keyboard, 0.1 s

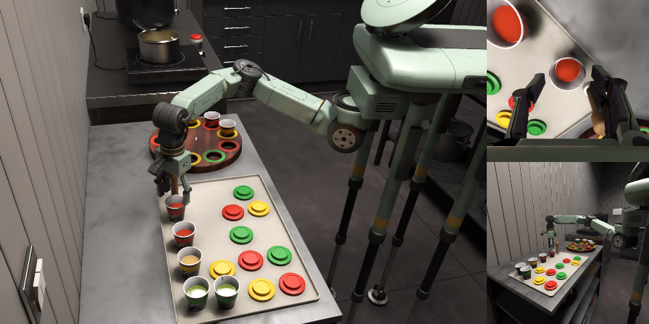R -159 763 929, 0 100 0, -84 0 54, 70. Base. Camera 1657, 3 57 82, 100 -5 0

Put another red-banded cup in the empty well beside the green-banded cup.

> f3
